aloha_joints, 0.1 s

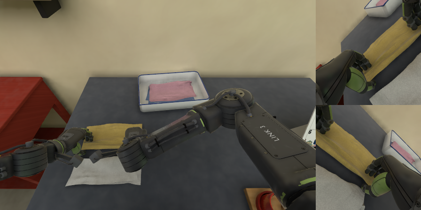R joints 73 1 -108 111 29 -93 110, 347 97 16, 5 1 -100, 99 15 5, 29, tips 14 25 124, 21 70 126, 4 70 125, -13 70 121, -28 72 109. L joints 72 85 -114 136 8 -45 80, 346 288 17, 10 -1 -99, -98 16 -10, 37, tips 14 -21 124, 21 -74 125, 4 -73 125, -13 -74 122, -28 -76 110. Torso joints 405. Base. Head 0 50. Camera 97 2 569, 64 0 -77, 0 -100 0
[1.259, 1.483, -1.990, 2.375, 0.134, -0.783, 1.400, 0.39, 0.014, -0.021, 0.124, 0.021, -0.074, 0.125, 0.004, -0.073, 0.125, -0.013, -0.074, 0.122, -0.028, -0.076, 0.110, 1.275, 0.011, -1.887, 1.940, 0.507, -1.617, 1.912, 0.31, 0.014, 0.025, 0.124, 0.021, 0.070, 0.126, 0.004, 0.070, 0.125, -0.013, 0.070, 0.121, -0.028, 0.072, 0.109, 0.405, 0.000, 0.000, 0.000, 0.000, 0.873]

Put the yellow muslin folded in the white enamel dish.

[1.253, 1.478, -1.993, 2.366, 0.117, -0.779, 1.414, 0.29, 0.015, -0.026, 0.125, 0.021, -0.069, 0.125, 0.004, -0.068, 0.125, -0.013, -0.069, 0.122, -0.028, -0.072, 0.110, 1.273, 0.011, -1.891, 1.935, 0.504, -1.614, 1.912, 0.21, 0.015, 0.029, 0.124, 0.021, 0.063, 0.125, 0.004, 0.065, 0.125, -0.013, 0.066, 0.121, -0.028, 0.067, 0.109, 0.404, 0.000, 0.000, 0.000, 0.000, 0.873]
